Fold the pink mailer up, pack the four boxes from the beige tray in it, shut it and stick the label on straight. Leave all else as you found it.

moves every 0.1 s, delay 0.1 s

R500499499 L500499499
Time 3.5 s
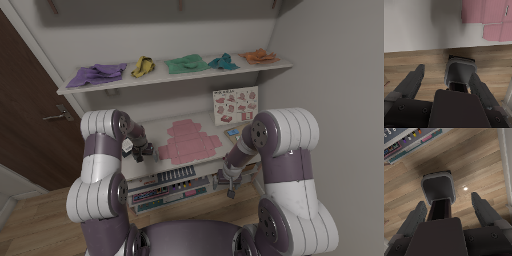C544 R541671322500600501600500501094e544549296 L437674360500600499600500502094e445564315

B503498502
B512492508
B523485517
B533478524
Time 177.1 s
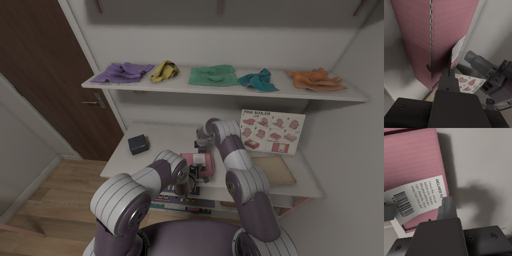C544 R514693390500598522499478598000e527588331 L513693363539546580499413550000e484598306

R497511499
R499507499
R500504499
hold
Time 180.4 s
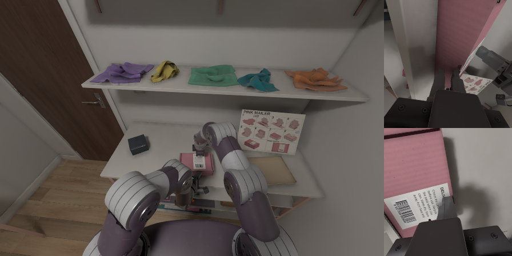C544 R513697388499597525499475597000e526587330 L513704355539545580499413550016e488609304

R501505473
R501506471498500500500
R501507471498499501500
R501508470497499503500
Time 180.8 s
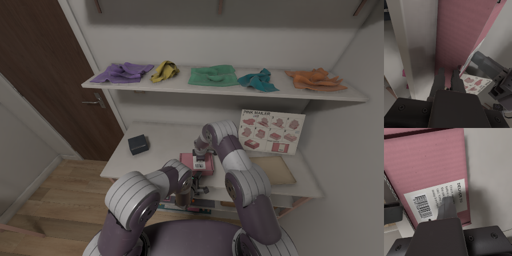C544 R513698378499597526498474597000e526583328 L513704355539545580499413550016e488609304

R501508468496499505500
R501508470495499504500
R502509474
R502509479
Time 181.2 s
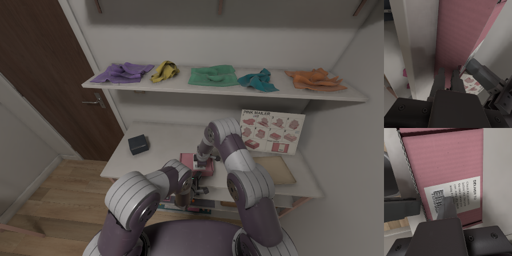C544 R513698371493597525498475597000e527580327 L513704355539546580499413550016e488609305

hold
hold
hold
hold
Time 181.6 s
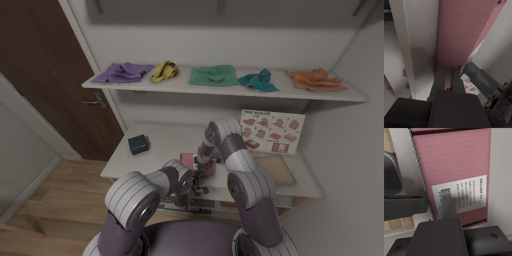C544 R513698368492597525498475597000e527579326 L513704355539546580499413550016e488609304

R502500490496501499540 L502496499500500500540
R504492490496501499540 L502493494500500500540
R510482493496501499540 L502489490501500499540
R518481490494500499523 L505481491502500499514
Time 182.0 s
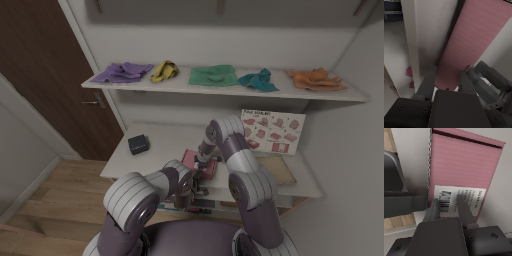C544 R515695366493597522498478598047e528577325 L513703352539546580499414550056e489608303

R529475495493500499500 L501483483
R540473496491501498500 L500479483
R546472497491501497500 L500473486
R547473497491500497500 L500469491
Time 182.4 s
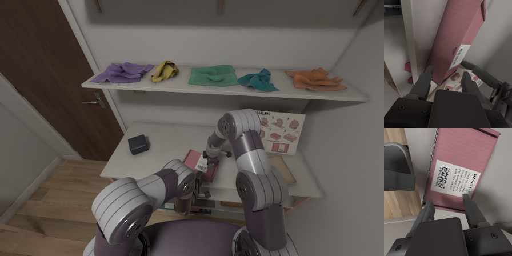C544 R531682365496599510499490599060e539567321 L513693345539546580499414550060e490597297

R543475496491500497500 L500470496
R537477497492501497500 L500474498
R530482498494501497500 L499479499
R522487499495500498500 L499483500
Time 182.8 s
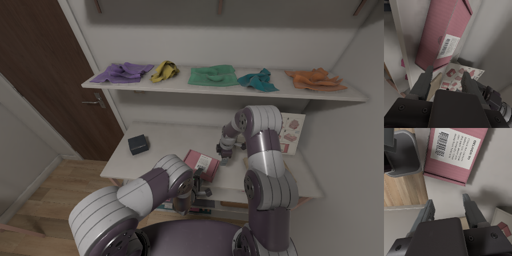C544 R547673364499600499499501600060e548563319 L513682344539546580499414550060e488586294

R512492498 L500490500
hold
R500499499
hold
R498499500500501499530 L497499500
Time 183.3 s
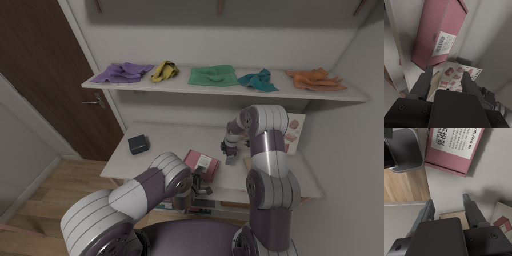C544 R551672364500600497499503600060e550563319 L514679344539546580499414550060e487584293

R490502502501504499500 L489497503
R480506505501508500500 L480496507
R468509509502513500500 L474496510
R459511512502517499500 L473495512
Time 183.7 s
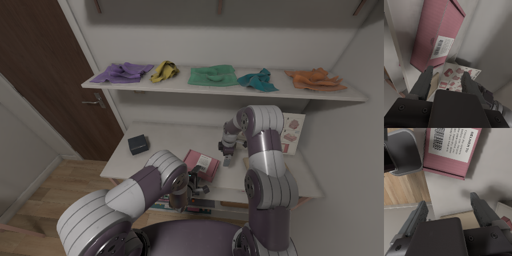C544 R544674366500600497508503600090e545565321 L508678347539546580499414550060e481582296

R453514514502520499500 L477495509
R451517515503520499500 L483496506
R461526511503516500500 L491498503
R475534507503510501500
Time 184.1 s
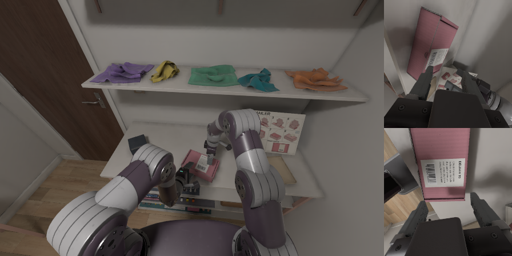C544 R527680371502600500533500594090e536571324 L500677350539546580499414550060e475581299

R489533503502505501500
R497527500
R501520499
R501514499
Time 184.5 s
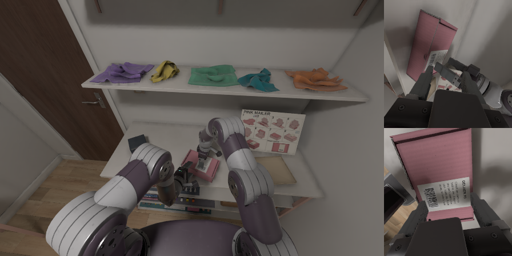C544 R520693373502600501542498591090e530582329 L499677350539546580499414550060e475581299

R500509499
R500506499 L500499499
R500503499
hold
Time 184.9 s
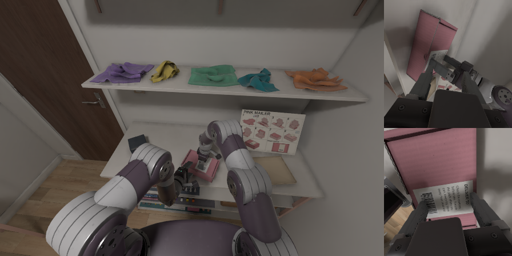C544 R520698374501600502542497591090e530586331 L499677350539546580499413550060e475581299

hold
hold
hold
R500503499
R500504499
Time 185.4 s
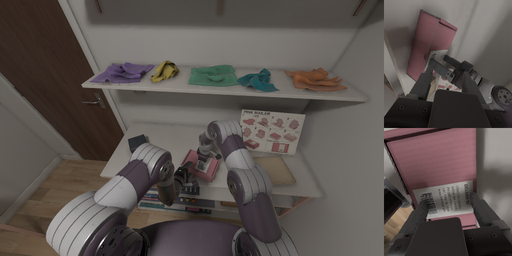C544 R520698374501600503542497591089e530586331 L499677351539546580499413550060e475581300

hold
hold
R500505499500500499500
R500505499501500499500
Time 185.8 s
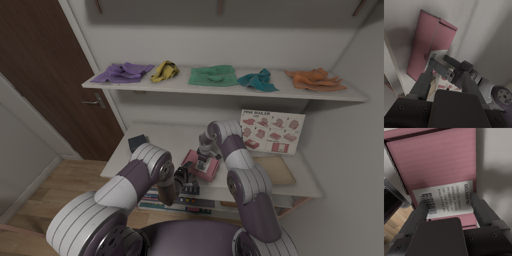C544 R520698374502600504543496590089e530586331 L499677351539546580499413550060e475581300

hold
R500506498501500499500
hold
hold
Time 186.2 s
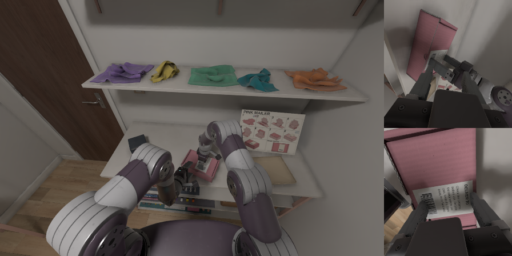C544 R520698374502600504542495591089e530586331 L499677351539546580499413550060e475581300

R500505499
R501501499
R501496499
R501486498
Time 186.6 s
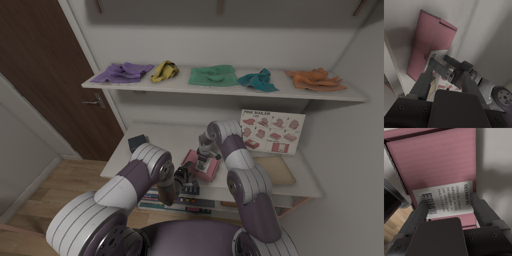C544 R520698374502600504542496591090e530586331 L499677351539546580499414550060e475581299

R503476498
R512470495
R524467493
R538470490
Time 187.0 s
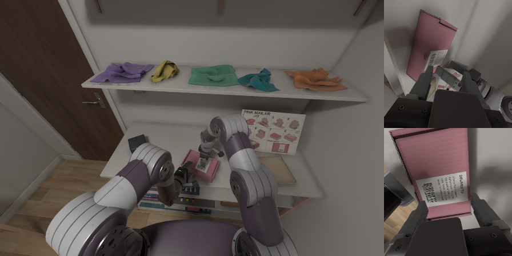C544 R526686372503600505542494590090e534574326 L499677350539546580499413550060e475581299

R547475487
R547479487
R542481488
R534485490
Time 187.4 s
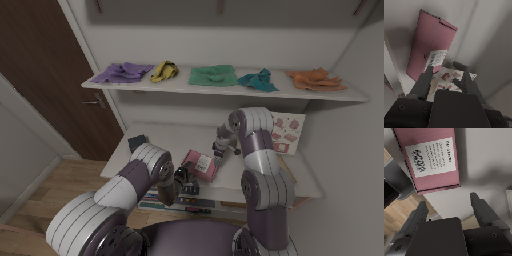C544 R545676367502600506542494590090e546565320 L499677350539546580499414550060e474581299

R524489493
R512494496
R504497498
hold
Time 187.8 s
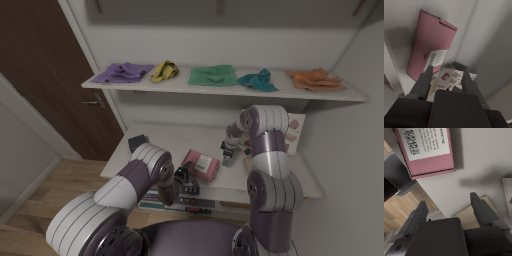C544 R552673365503600505542494590090e550562318 L499677350539546580499414550060e474581299

hold
hold
hold
hold
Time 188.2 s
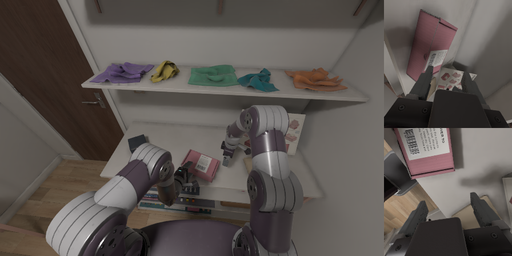C544 R552673365503600505542494590090e550562318 L499677350539546580499414550060e475581299

hold
hold
hold
hold
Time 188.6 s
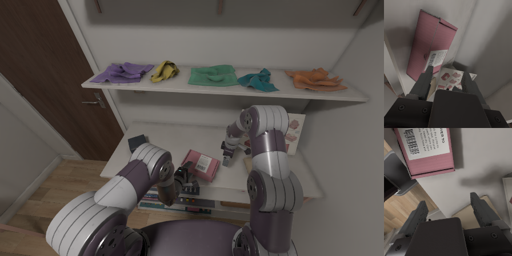C544 R552673365503600505542494590090e550562318 L499677350539546580499414550060e475581299

done
